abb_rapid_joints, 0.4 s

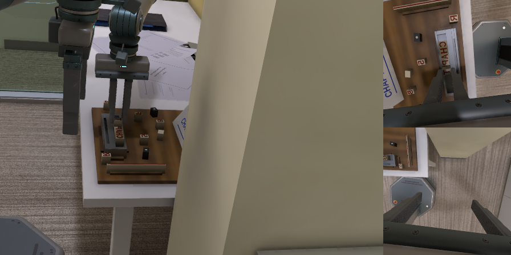R joints 11 81 -15 144 -99 95 -124, 333 -403 273, 0 0 -100, 0 -100 0, 128. L joints 63 13 -100 110 59 -85 17, 412 -28 72, 0 0 -100, -99 -11 0, 20. Torso joints 813. Camera 404 -1240 686, 15 88 -45, 99 -10 13
T_ROB_R: MoveAbsJ [11.2,80.9,-15.5,144.2,-98.5,94.8,-124.1], vmax, fine, tool0;
T_ROB_R: g_MoveTo 128.0;
T_ROB_L: MoveAbsJ [62.6,13.4,-100.1,110.2,59.2,-84.8,16.8], vmax, fine, tool0;
T_ROB_L: g_MoveTo 19.8;
Set_torso [813.0];

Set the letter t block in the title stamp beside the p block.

T_ROB_L: MoveAbsJ [61.9,12.9,-100.5,108.9,58.5,-84.1,16.3], vmax, fine, tool0;
T_ROB_L: g_MoveTo 14.8;
